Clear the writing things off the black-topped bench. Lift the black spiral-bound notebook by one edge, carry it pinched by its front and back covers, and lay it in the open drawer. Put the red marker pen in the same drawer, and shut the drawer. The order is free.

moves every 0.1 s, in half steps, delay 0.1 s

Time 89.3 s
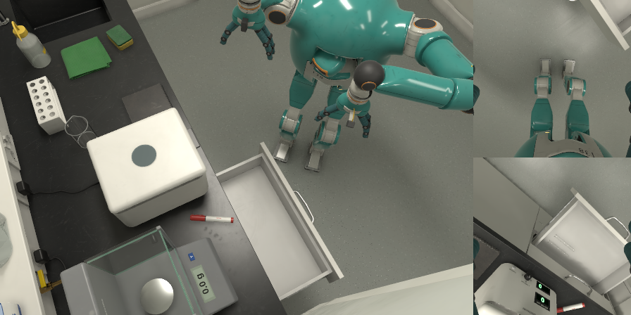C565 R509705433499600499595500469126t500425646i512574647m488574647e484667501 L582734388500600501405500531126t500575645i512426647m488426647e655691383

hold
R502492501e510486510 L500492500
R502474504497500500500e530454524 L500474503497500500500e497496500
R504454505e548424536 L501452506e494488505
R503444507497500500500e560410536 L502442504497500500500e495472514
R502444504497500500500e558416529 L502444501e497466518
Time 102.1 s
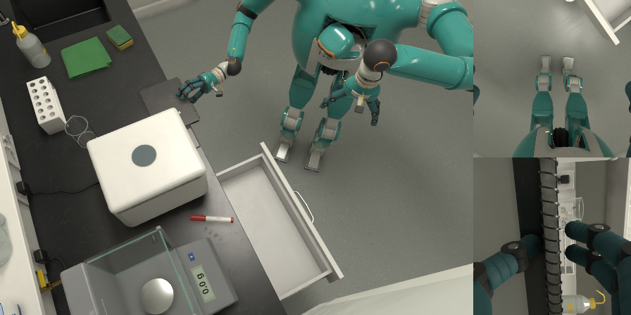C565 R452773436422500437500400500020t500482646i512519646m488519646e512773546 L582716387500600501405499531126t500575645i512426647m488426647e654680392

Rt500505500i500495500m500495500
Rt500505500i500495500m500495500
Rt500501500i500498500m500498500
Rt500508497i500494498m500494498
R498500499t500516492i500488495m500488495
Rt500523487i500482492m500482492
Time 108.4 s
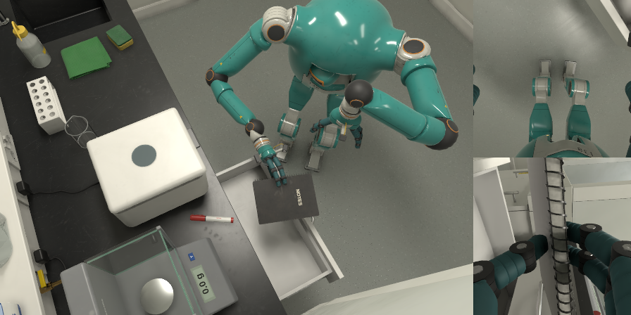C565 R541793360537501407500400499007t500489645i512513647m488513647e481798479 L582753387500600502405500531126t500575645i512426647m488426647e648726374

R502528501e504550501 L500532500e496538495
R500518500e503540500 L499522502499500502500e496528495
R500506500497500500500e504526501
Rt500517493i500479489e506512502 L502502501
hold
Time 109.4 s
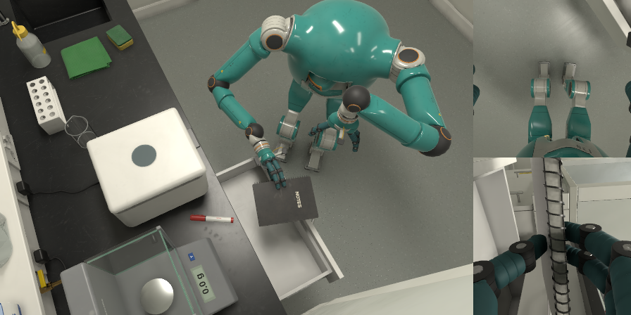C565 R541798360537500407499400500007t500488645i512512646m488512647e482810478 L582759387499600501405499531126t500575645i512426647m488426647e647734372

R483510451515514496500 L500500500
R481522440523520495500
R484528432528522495500
R487532429528522495500
R488532427528522495500
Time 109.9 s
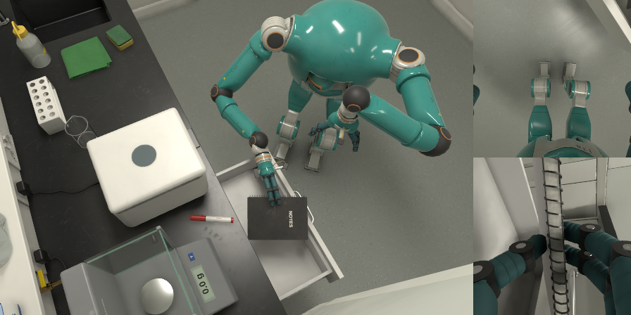C565 R536803345521518404494402480007t500488645i512512646m488512646e486809466 L582759388500600501405499531126t500575645i512426647m488426647e647734372

R487530422530520496500
R486526419530518496500
R486526419527518497500
R489528423524518497500
R489534429521518498500
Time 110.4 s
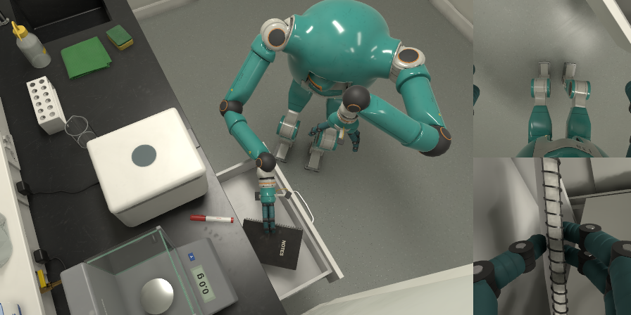C565 R532812323505543410485411457007t500488645i512512646m488512646e496803444 L582759387500600501405499531126t500575645i512426647m488426647e647734372

R493540448516514499500
R497544473507508500500t500517493i500482491m500483492
R500540497506500502500t500508497i500492496m500492496
R504532515510496503500t500499500i500501500m500501500
R505526521512494504500t500498500i500502500m500502500
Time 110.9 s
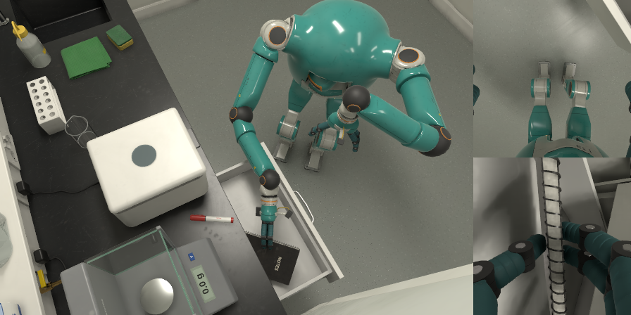C565 R531823314499554416482417447008t500487646i512512646m488512646e506799433 L582759387500600501405499531126t500575645i512426647m488426647e647734372

R506524519512494504500t500501499i500500499m500501500e489492502
R504524515514494505500t500501499i500501500m500501500e491488496
R501520508515496503500t500500499i500502500m500502500
R502522504515496503500t500490499i500510500m500510500
R503520502515496503500t500488500i500509501
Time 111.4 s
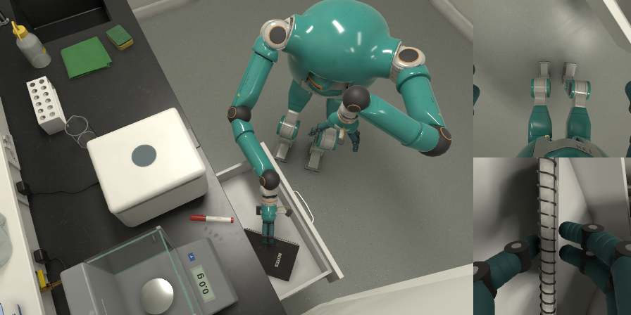C565 R533830318500564423487424436014t500483646i512515646m488514646e504797433 L582759388500600501405499531126t500575645i512426647m488426647e647734372

R503520502515496503500t500490499i500509500m500509500
R503518502514498505500t500486498i500513500m500513500
R503522502515498506500t500487498i500511500
R503522502515498503500
R502514501510498503500t500495499m500504500
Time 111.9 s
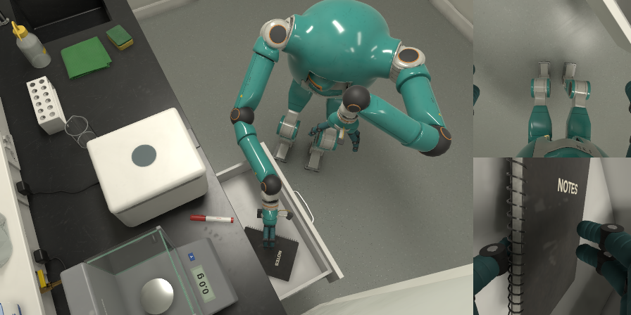C565 R533836319499574433493433426052t500461644i512531647m488530646e507794429 L582759388500600501405499531126t500575645i512426647m488426647e647734372

Rt500499500
Rt500502500
Rt500504501
Rt500506501
Rt500506501
R500502500t500506500
